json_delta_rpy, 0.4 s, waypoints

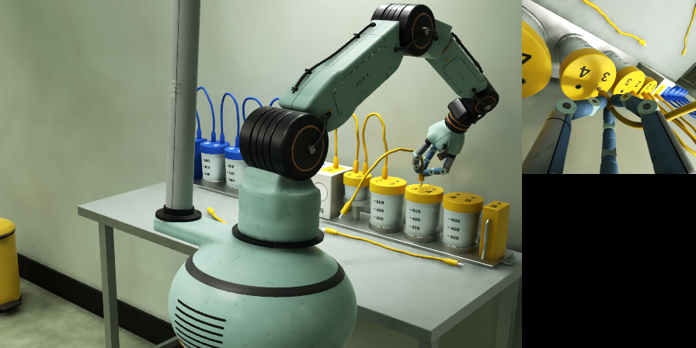R 642 81 191, 7 55 -83, 3 83 55, 7, tips 0 -12 144, 11 5 145, -10 6 145. Base. Camera -970 -802 676, 72 64 -27, 67 -75 0

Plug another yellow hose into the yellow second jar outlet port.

{"arm": {"position": {"x": 6.8, "y": 7.0, "z": -8.6}, "rotation": {"roll": 0.1, "pitch": 0.0, "yaw": -0.1}, "grip": 0.12, "thumb": {"thumb_x": 0.0, "thumb_y": 19.2, "thumb_z": -11.5}, "index": {"index_x": -28.7, "index_y": -14.9, "index_z": -22.3}, "middle": {"middle_x": 27.5, "middle_y": -15.8, "middle_z": -22.3}}, "base": {"forward": -0.1, "left": 0.1, "turn_left": 0.0}}
